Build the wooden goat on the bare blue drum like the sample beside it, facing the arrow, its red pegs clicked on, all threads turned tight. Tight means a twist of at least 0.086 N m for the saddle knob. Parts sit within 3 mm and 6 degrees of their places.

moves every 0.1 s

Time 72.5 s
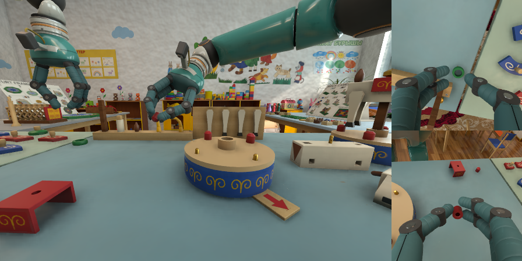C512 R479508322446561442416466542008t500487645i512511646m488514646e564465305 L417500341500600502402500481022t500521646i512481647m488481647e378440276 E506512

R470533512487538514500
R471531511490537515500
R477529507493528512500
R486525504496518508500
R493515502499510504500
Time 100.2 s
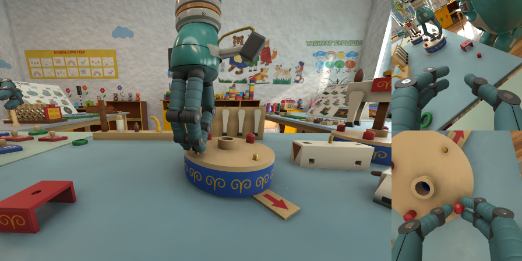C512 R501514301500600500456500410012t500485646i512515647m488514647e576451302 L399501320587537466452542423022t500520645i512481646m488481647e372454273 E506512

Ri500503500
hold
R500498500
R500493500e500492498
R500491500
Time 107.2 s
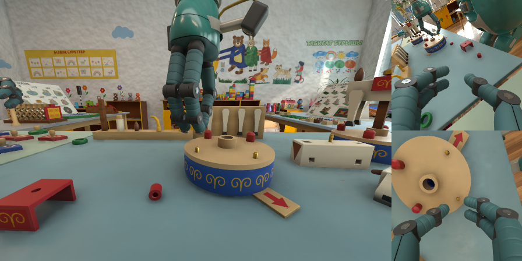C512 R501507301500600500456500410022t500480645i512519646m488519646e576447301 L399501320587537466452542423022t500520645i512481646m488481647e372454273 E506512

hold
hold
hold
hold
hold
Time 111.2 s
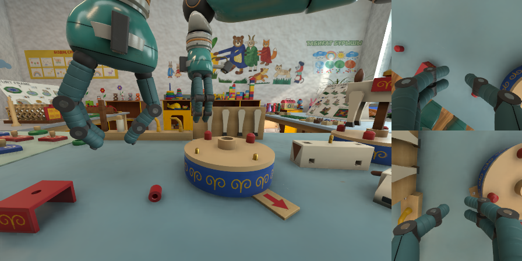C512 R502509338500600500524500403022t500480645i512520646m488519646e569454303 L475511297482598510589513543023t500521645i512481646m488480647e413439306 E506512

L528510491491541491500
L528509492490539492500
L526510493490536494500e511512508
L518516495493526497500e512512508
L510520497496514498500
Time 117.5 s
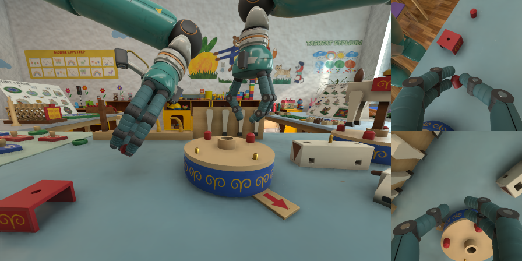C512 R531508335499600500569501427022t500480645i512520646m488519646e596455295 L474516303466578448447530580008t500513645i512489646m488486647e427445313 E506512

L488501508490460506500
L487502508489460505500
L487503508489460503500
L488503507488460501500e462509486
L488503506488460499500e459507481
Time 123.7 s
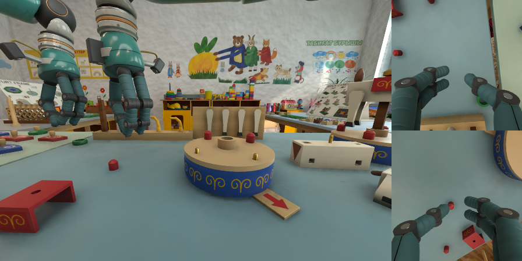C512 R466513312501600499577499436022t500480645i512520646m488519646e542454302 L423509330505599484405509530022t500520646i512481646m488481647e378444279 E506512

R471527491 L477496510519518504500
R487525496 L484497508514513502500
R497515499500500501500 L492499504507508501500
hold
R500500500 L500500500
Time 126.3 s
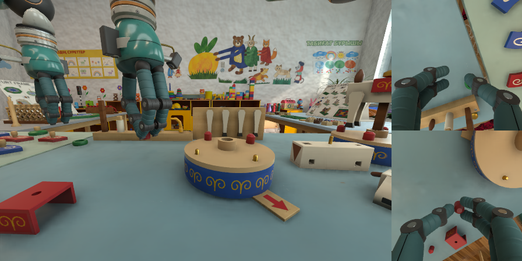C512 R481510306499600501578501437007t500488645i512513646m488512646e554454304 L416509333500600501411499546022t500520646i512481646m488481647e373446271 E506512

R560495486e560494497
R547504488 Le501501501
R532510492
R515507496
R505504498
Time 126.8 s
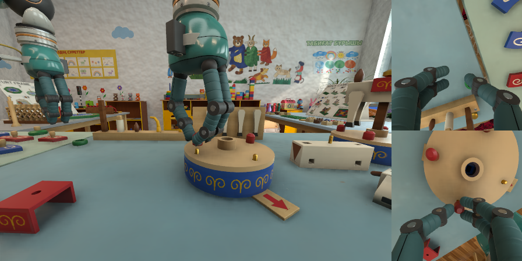C512 R500512301499600500578501437007t500488645i512513646m488512646e575454302 L416508333500600502411499546022t500520646i512481646m488481647e373445271 E506512

hold
hold
R499501501498500498500
R498503501497500497500
R498502501
R499501501500500499500
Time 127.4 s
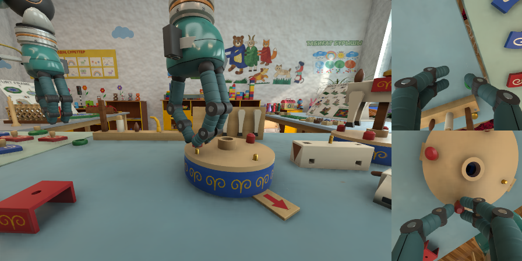C512 R500512301502600497578496437007t500488645i512513646m488512646e573454303 L416508333500600501411499546022t500520646i512481646m488481647e373445271 E506512

R500500500
hold
hold
Rt500501500i500499500m500499500
R500501500
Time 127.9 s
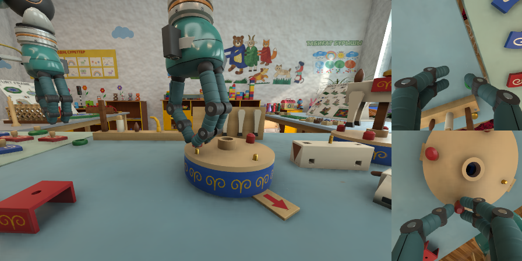C512 R500512301503600498578496437007t500488645i512513646m488512646e573454303 L416508333500600501411499546022t500520646i512481646m488481647e373445271 E506512

R500502500
R500503500
hold
R500502500t500501500i500499500m500499500
R500502500t500501500m500499500
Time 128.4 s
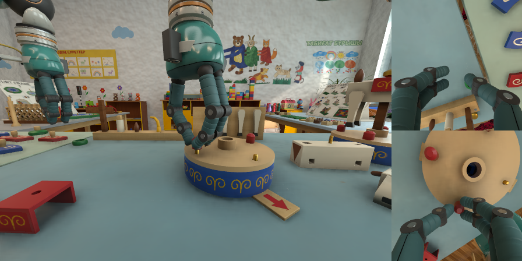C512 R500514301503600498578496437008t500488645i512513646m488513646e573455303 L416508333500600502411499546022t500520646i512481646m488481647e373445271 E506512

R500503500t500499500i500501500m500501500
Rt500498500i500502500m500502500
R500502500t500500499i500501500m500500499
Rt500499500i500501500m500501500
R500500500t500495500i500503500m500503500
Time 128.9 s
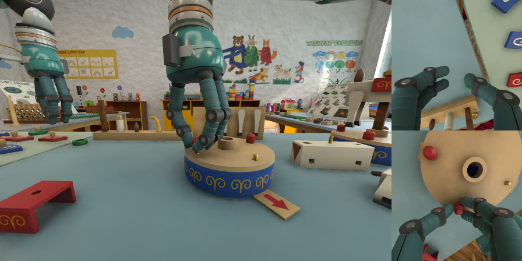C512 R500515301503600498578496437010t500487645i512515647m488513646e573455303 L416508333500600501411499546022t500520646i512481646m488481647e373445271 E506512

hold
hold
Rm500502500
R500499500
R501495500501500501500
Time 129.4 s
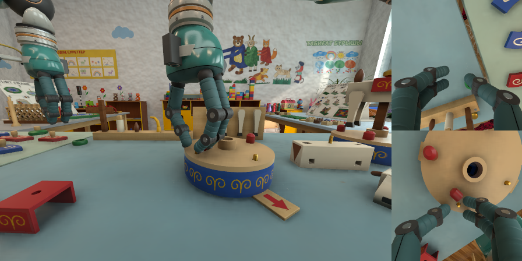C512 R500514301503600498578496437018t500482645i512517647m488517646e573455303 L416508333500600501411499546022t500520646i512481646m488481647e373445271 E506512

R502491499502500503500
R501493499502500503500
hold
hold
hold
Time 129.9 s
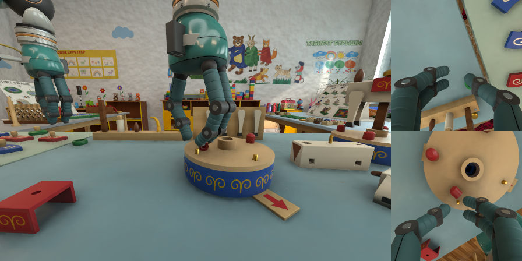C512 R500512301500600500578500437018t500482645i512517647m488517646e575454302 L416508333500600501411499546022t500520646i512481646m488481647e373445271 E506512

hold
hold
R501498500499510504500t500505500i500495500m500496500
R501496500499521508500
R502496500499529511500t500505500i500495500m500496500
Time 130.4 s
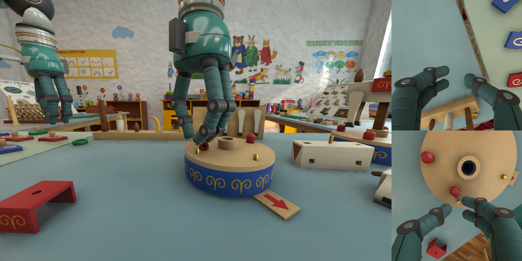C512 R500511301494600500567504426013t500485645i512515647m488515646e579455302 L416508333500600501411499546022t500520646i512481646m488481647e373445271 E506512

R502496500498531512500t500505500i500495500m500496500
R502498500498525509500t500505500i500495500m500496500
R501502500499517506500t500505500i500495500m500496500e511501496
R500506500500508503500t500505500i500495500m500496500
R500509500500502501500t500504500i500495500m500496500
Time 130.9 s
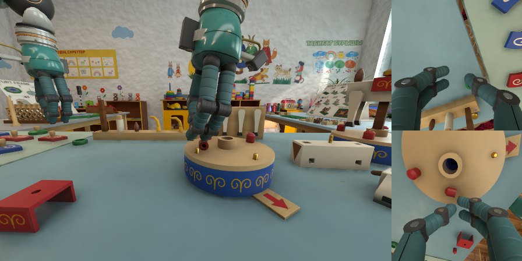C512 R500511301479598503532510406000t500492645i512508647m488510646e588456299 L416508333500600501411499546022t500520646i512481646m488481647e373445271 E506512

R500511500t500503500m500496500
R500510501m500495500
R500506503t500503499i500497499m500498500
R500502505t500506498i500495498m500497499
R500501506t500505498
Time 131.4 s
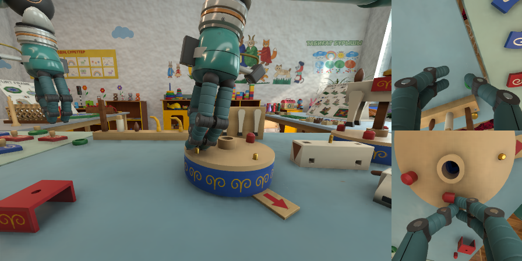C512 R500515303479598503532509406000t500495645i512504647m488506647e588459299 L416508333500600502411499546022t500520646i512481646m488481647e373445271 E506512

R500500507i500497499
R500500507t500503499
R499500506
R499500506m500499499
R500500507t500502499i500498499
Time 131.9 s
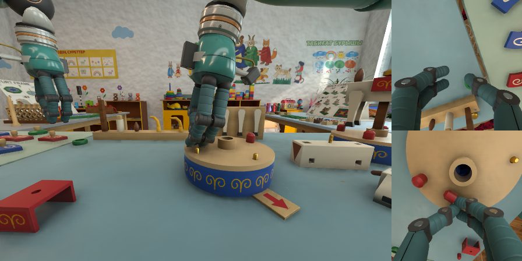C512 R500515306479598503532509406000t500496645i512504647m488506646e587459300 L416508333500600502411499546022t500520646i512481646m488481647e373445271 E506512

R500500507
R500500506
R500499502
R500497499t500503499i500497499m500498500
R500488499m500498499
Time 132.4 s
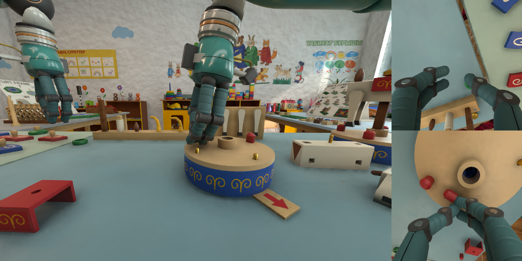C512 R500514308479598503532509406000t500496645i512504647m488506646e587459300 L416508333500600501411499546022t500520646i512481646m488481647e373445271 E506512

R500479499t500501499i500499499m500499500e500485498
R500476500
R500478500
R500486500t500502499i500498499
Rm500498499
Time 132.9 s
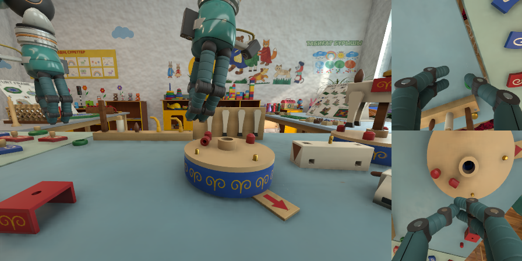C512 R500504308479598503532509406000t500496645i512504646m488506646e587453299 L416508333500600501411499546022t500520646i512481646m488481647e373445271 E506512

hold
hold
hold
hold
hold
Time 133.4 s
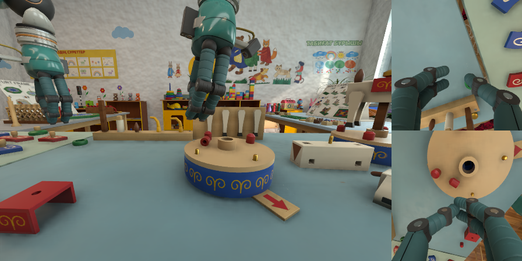C512 R500504308479598503532509406000t500496645i512504646m488506646e587453299 L416508333500600501411499546022t500520646i512481646m488481647e373445271 E506512

hold
R500500500499511500500t500501500i500499500m500500499
R501501501499522499500t500494500i500505500m500505500
R501501501498531499500t500487500i500512500m500511500
R501501501498537499500t500486500i500514500m500512501e495488499
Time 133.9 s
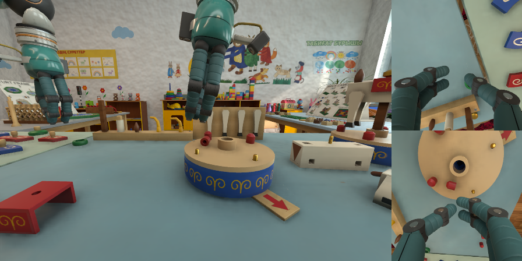C512 R501504309482598507496507400005t500488645i512510646m488512646e586452299 L416508333500600501411499546022t500520646i512481646m488481647e373445271 E506512

R501501501497540498500
R501501500497540498500
R501501501498540499500
R501501501498540499500e490489500
R501501501497541500500
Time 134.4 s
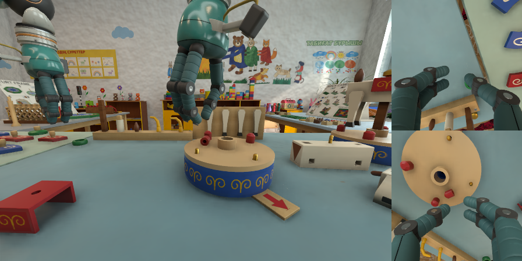C512 R501505309493599512428503431020t500481645i512518646m488518647e581446299 L416508333500600502411499546022t500520646i512481646m488481647e373445271 E506512

R501501501497541501500
R501501502497540501500
R501501502497540501500e493494500
R501501501498540501500
R502501501498540502500
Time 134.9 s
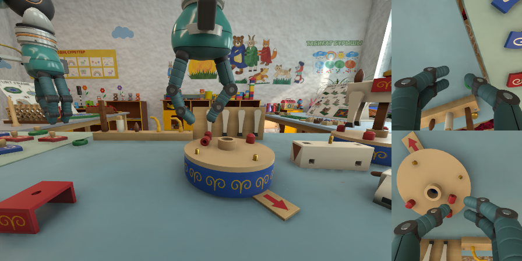C512 R502505310499600510400499501020t500481645i512518646m488518647e578443299 L416508333500600502411499546022t500520646i512481646m488481647e373445271 E506512

R502502501498540502500e499496499
R502502502498540502500
R501501502499540503500
R501501501500540503500e499494498
R502501501500541502500
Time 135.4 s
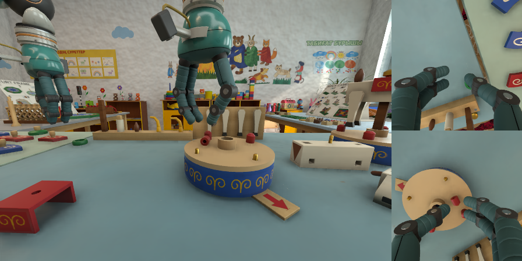C512 R503506311501600507429496570020t500481645i512518646m488518647e577440298 L416508333500600501411499546022t500520646i512481646m488481647e373445271 E506512

R502501501500541503500
R502501501501540503500e501493497
R502501501501540503500
R501501501501540503500
R501502501501538502500e499494498
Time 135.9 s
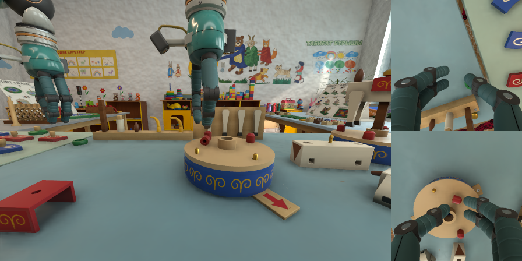C512 R504507311501600507498493600020t500481645i512518646m488518647e577437297 L416508333500600502411499546022t500520646i512481646m488481647e373445271 E506512

R501506501501530502500
R501509501501521502500
R501507500500511501500
R500502500
hold
hold
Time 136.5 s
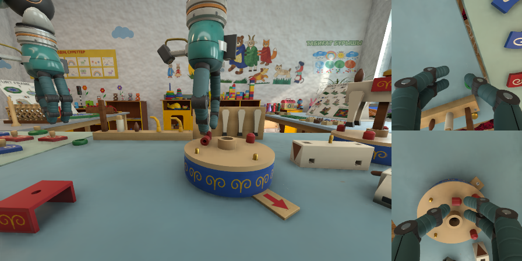C512 R504509312501600508525492597020t500481645i512518646m488518647e577437297 L416508333500600502411499546022t500520646i512481646m488481647e373445271 E506512

R500506500500501500500
R500511500
R500511500500501499500
R499508500
R500507500
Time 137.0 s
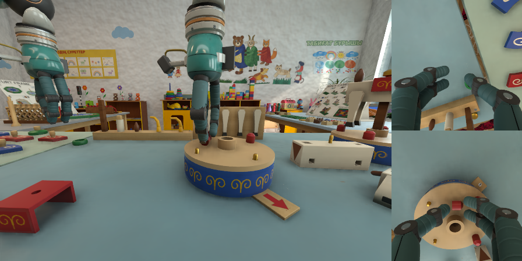C512 R504514311502600508526492596020t500481645i512518646m488518647e576439298 L416508333500600501411499546022t500520646i512481646m488481647e373445271 E506512

R500507500e499499500
Re500499500
R500501500
hold
Rt500499501
Rt500502501i500497500m500497500
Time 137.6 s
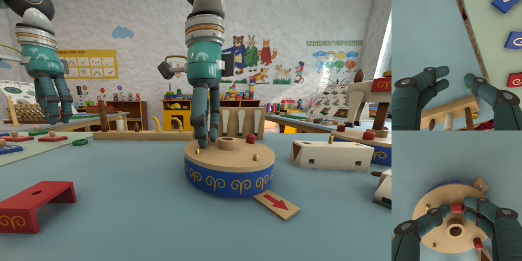C512 R504516311502600508526492596020t500481645i512518646m488518647e576440298 L416508333500600501411499546022t500520646i512481646m488481647e373445271 E506512

Rt500502499i500498499m500497499
Rt500502499
Rt500502499i500498499m500497499
Rm500498500
Ri500499500
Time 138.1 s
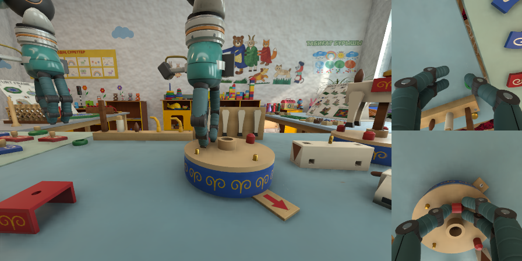C512 R504516311502600507526492596014t500484644i512515645m488514646e576440298 L416508333500600501411499546022t500520646i512481646m488481647e373445271 E506512

hold
hold
hold
hold
hold
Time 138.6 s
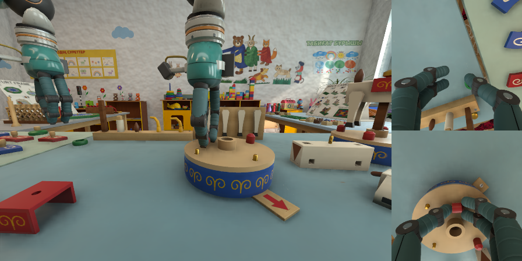C512 R504516312502600508526492596013t500484644i512515646m488514646e576440298 L416508333500600502411499546022t500520646i512481646m488481647e373445271 E506512

R500498500t500501501i500499501m500499500
R500495500t500500501i500501500
R500493500t500501500i500500501
R500492500t500500501m500501500
R500490500t500502499i500498500m500499500
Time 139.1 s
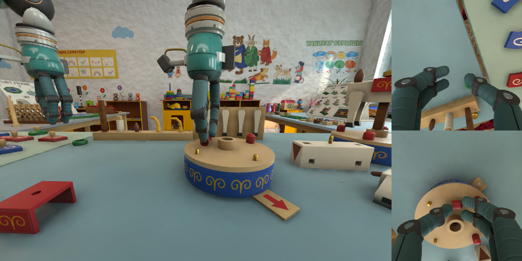C512 R504513311502600507526492596012t500485645i512515647m488513646e576438298 L416508333500600501411499546022t500520646i512481646m488481647e373445271 E506512

R500490500t500502500i500497500
R500494500t500502499i500498499
R500498500t500502500
Rt500501500i500499500
Rt500501500i500499500m500499500
hold
Ri500501500m500501500
Rt500499501i500500501m500501501
Rt500493501i500506501m500506501
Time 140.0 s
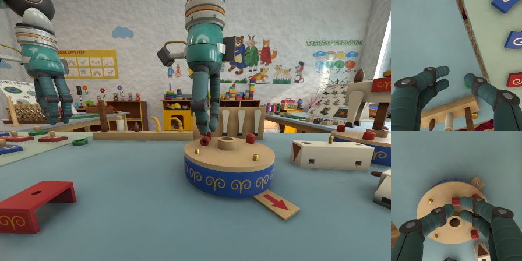C512 R504510312502600508526492596008t500487645i512513646m488512646e576437297 L416508333500600501411499546022t500520646i512481646m488481647e373445271 E506512

R500500500499500501500
R500503499m500505500
R500507499
R500510500
R500509500
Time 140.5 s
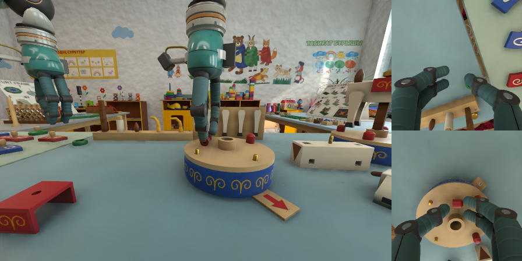C512 R504513311501600507526493596020t500481646i512518647m488518647e576439298 L416508333500600502411499546022t500520646i512481646m488481647e373445271 E506512

R500507500
R500507500
R500506500
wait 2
Rt500501500i500498500m500499500
Rt500503499i500496499m500497499
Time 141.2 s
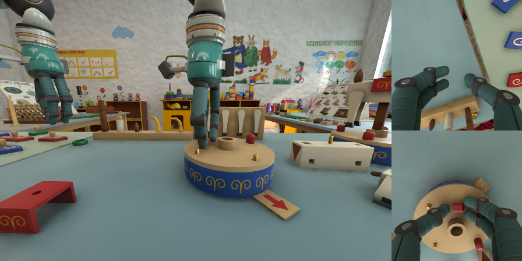C512 R504516311501600507526493596020t500481645i512518647m488518647e576441299 L416508333500600502411499546022t500520646i512481646m488481647e373445271 E506512

hold
Rt500503499
hold
Rm500499500
Rt500501500
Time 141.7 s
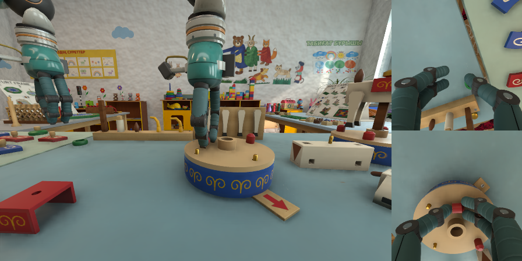C512 R504516311501600507526493596014t500484644i512515646m488516646e576441299 L416508333500600501411499546022t500520646i512481646m488481647e373445271 E506512

hold
Ri500499500
Rt500501500m500499500
hold
hold
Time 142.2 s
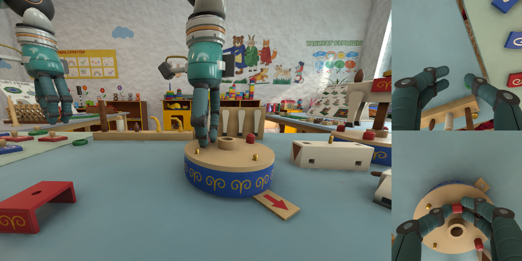C512 R504516311501600507526493596012t500485644i512514646m488515646e576441299 L416508333500600502411499546022t500520646i512481646m488481647e373445271 E506512

Rt500501500i500499500
hold
Rm500499500
Rt500501500
hold
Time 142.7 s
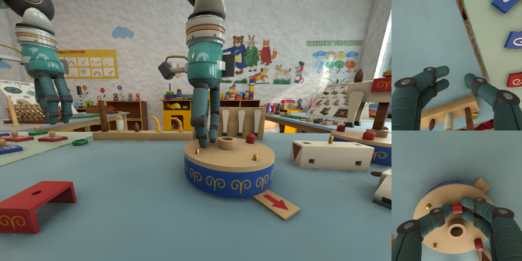C512 R504516311501600507526493596011t500485644i512514646m488514646e576441299 L416508333500600502411499546022t500520646i512481646m488481647e373445271 E506512

R500499500
R500498500i500498500m500499500
R500496500t500501500
R500493500
R500491500t500502500m500498500
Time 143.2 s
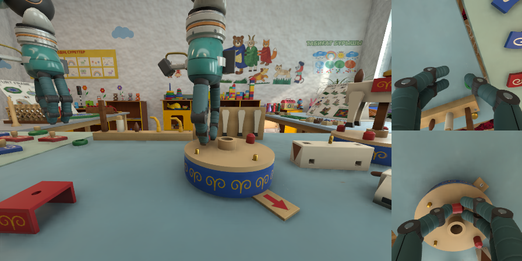C512 R504514311501600507526493596011t500486645i512513647m488514646e576440298 L416508333500600501411499546022t500520646i512481646m488481647e373445271 E506512

R500490500
R500492500i500498499
Rt500502499m500498499
hold
hold
